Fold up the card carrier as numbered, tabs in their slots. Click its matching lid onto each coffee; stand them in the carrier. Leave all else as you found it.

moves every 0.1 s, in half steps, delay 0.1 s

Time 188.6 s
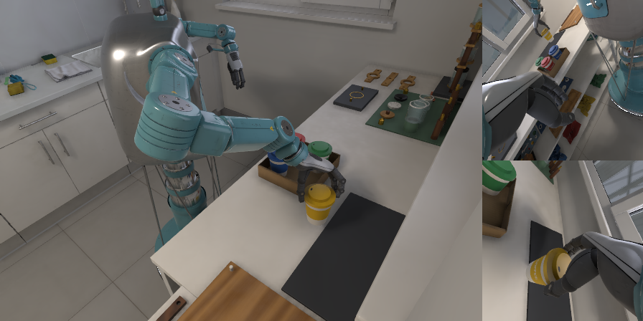C539 R542647396506597475598499518078t516501625i521594626m504594626e467567359 L485646568500600500456500590029t515475624i521431625m504431625e413594621

R500496604500506500500
R500498606500504500500
R500498606500504500500
R500498606500506500500e590570560
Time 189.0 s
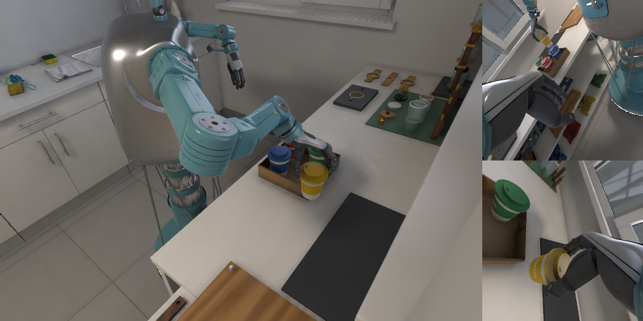C539 R542647418505597475599499514078t516501625i521594626m504594626e483581363 L484646568500600500456500590029t515475624i521431625m504431625e413594621

R498498604500506500500
R498496604498506500500e588556584
R498498575
R499498535
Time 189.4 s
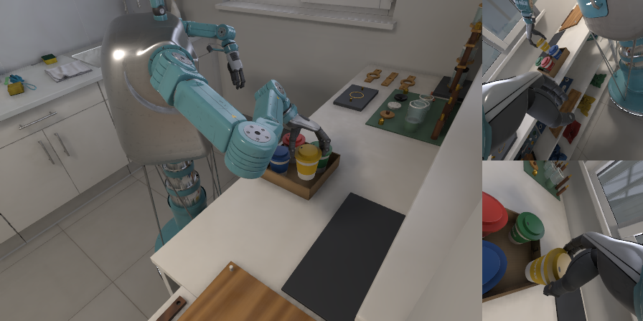C539 R542646440504597475599499510078t516501625i521594626m504594626e502595378 L485646568500600500456500590029t515475624i521431625m504431625e413594621

hold
hold
hold
hold
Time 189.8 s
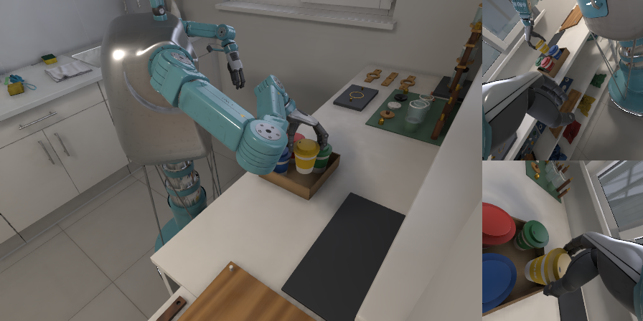C539 R542646445504597474600498509078t516501625i521594626m504594626e505597382 L484646568500600500456500590029t515475624i521431625m504431625e413594621

hold
hold
hold
hold
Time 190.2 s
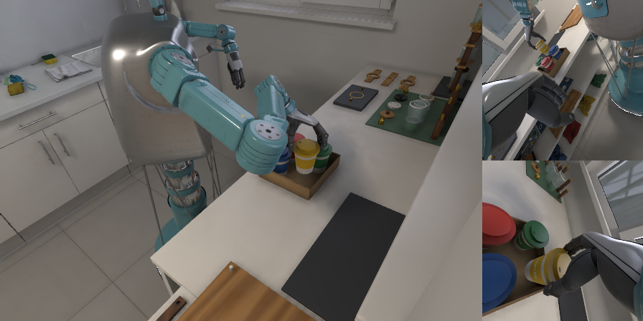C539 R542646445504597474600498510078t516501625i521594626m504594626e505597382 L484646568500600500456500590029t515475624i521431625m504431625e413594621

hold
hold
hold
hold
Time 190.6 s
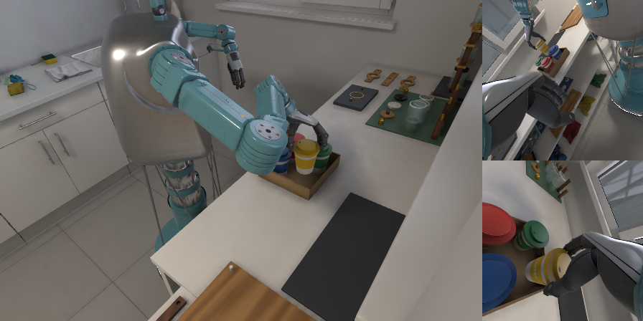C539 R542646445504597474600499510078t516501625i521594626m504594626e505597382 L485646568500600500456500590029t515475624i521431625m504431625e413594621

hold
hold
hold
R500532500
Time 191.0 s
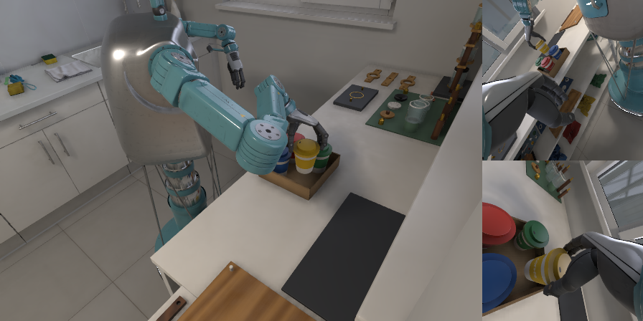C539 R542646445504597474600499510078t516501625i521594626m504594626e505597382 L485646568500600500456500590029t515475624i521431625m504431625e413594621

R500562500
R500570500
R500560500
R500546500
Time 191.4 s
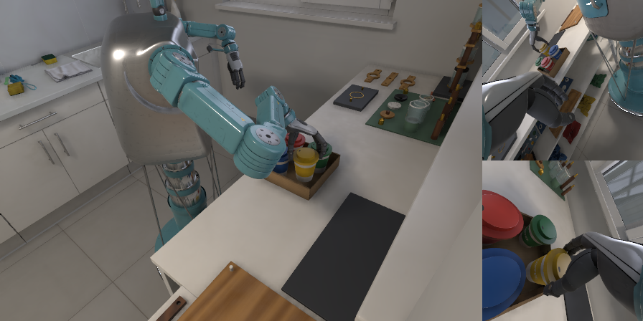C539 R542656445504596474600499510078t516501625i521594626m504594626e504601383 L485646568500600500456500590029t515475624i521431625m504431625e413594621

R500530500
R500514500
hold
hold
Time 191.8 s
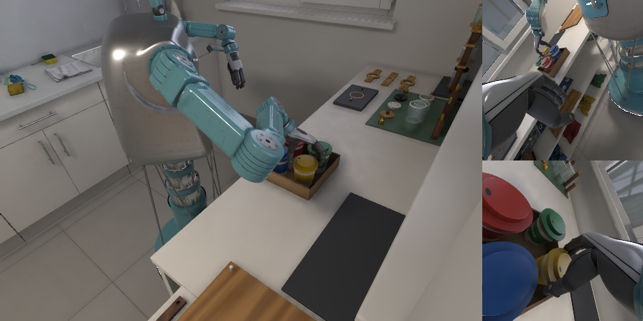C539 R542663445504597474600498510078t516501625i521594626m504594626e503604383 L484646568500600500456500590029t515475624i521431625m504431625e413594621

hold
R498504498t500504500i500497500m501498500
Rt501500500i500500501m500500501
Rt500499500i500501500m500501500
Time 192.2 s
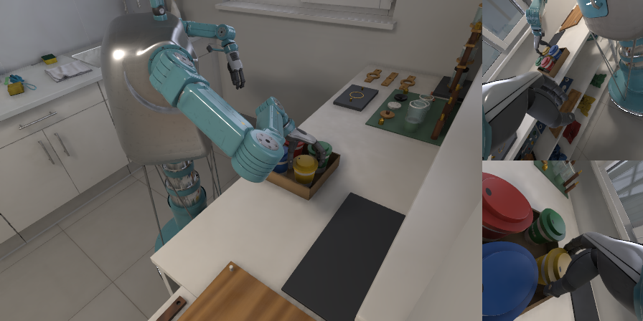C539 R542663445504597474600498510078t516501625i521594625m504594625e503604383 L484646568500600500456500590029t515475624i521431625m504431625e413594621

Rt500498500i500501500m500502500
R500502500i500502500m500502500
Rt500497500i500503500m500503500
Rt500494500i500505500m500506500
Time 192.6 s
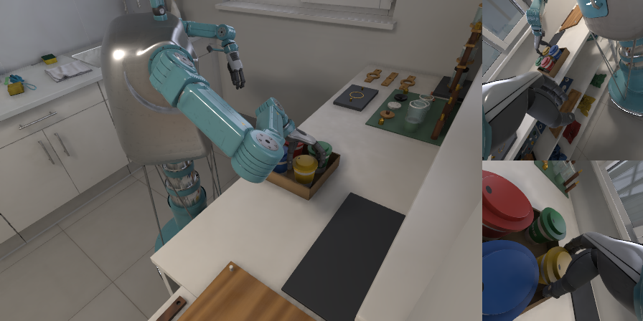C539 R542664445504597474600498510082t516499625i522596626m504596626e502604383 L485646568500600500456500590029t515475624i521431625m504431625e413594621

Ri500505500
Rt499496500
hold
hold
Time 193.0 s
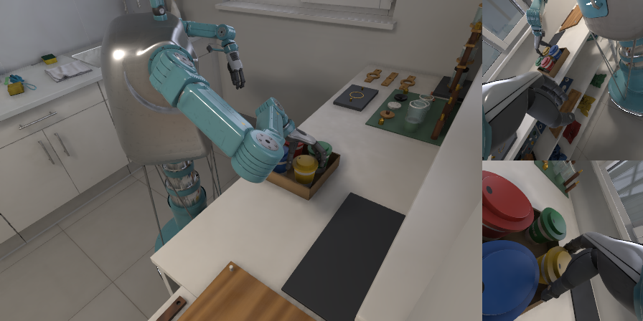C539 R542664445504597474600499510094t516493625i522603625m504602626e503604383 L484646568500600500456500590029t515475624i521431625m504431625e413594621

Rt500499500
hold
hold
R500462500e507480495
R504426501e511466494
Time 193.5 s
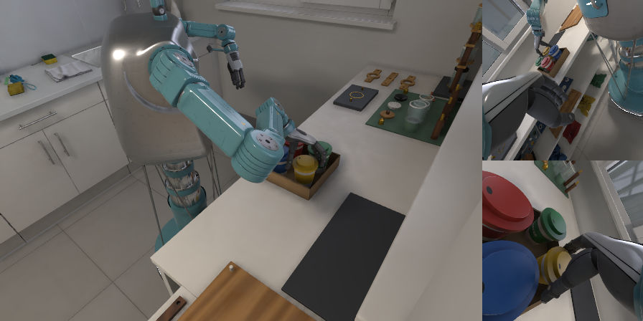C539 R542664445504597474600498510096t515491624i522603625m504602626e503604383 L484646568500600500456500590029t515475624i521431625m504431625e413594621

R521416506e518466501
R540426512
R554434517
R556440517
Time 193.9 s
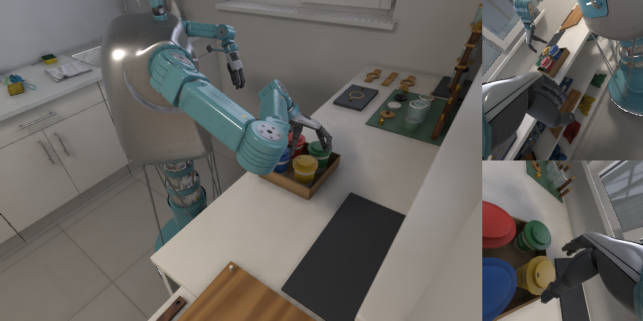C539 R546648446504597474600498510096t515491624i522602625m504602626e506598384 L484646568500600500456500590029t515475624i521431625m504431625e413594621

R537462511
hold
hold
hold
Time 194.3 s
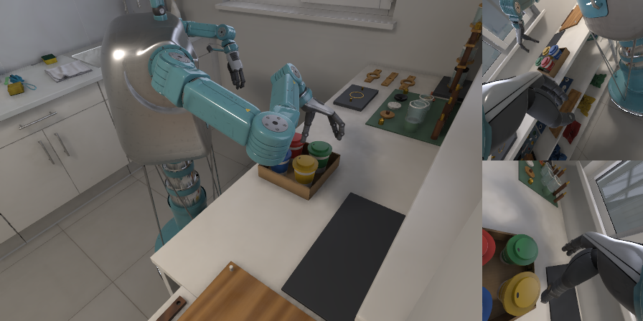C539 R554640448504597474600499510096t515491624i522602625m504602626e510595387 L484646568500600500456500590029t515475624i521431625m504431625e413594621

hold
hold
hold
hold
